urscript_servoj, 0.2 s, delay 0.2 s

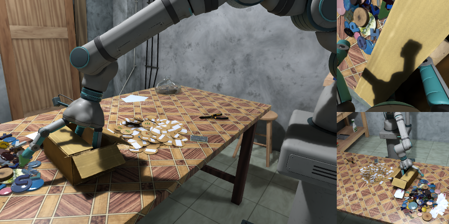R joints -28 50 15 59 22 43 120, 674 362 34, 10 34 -93, -26 -90 -36, 102, tips 0 -122 167, 29 7 177, -29 6 177. Camera 136 779 412, 46 -83 -33, -86 -50 7
servoj([-0.4954, 0.8690, 0.2704, 1.0226, 0.3786, 0.7537, 2.1022])
rq_move(115)
set_thumb([0.000, -0.122, 0.167])
set_index([0.029, 0.007, 0.177])
set_middle([-0.029, 0.006, 0.177])

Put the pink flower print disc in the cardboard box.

servoj([-0.4952, 0.8649, 0.2695, 1.0245, 0.3780, 0.7566, 2.1035])
rq_move(135)
set_thumb([0.000, -0.123, 0.166])
set_index([0.009, 0.005, 0.168])
set_middle([-0.007, 0.004, 0.168])
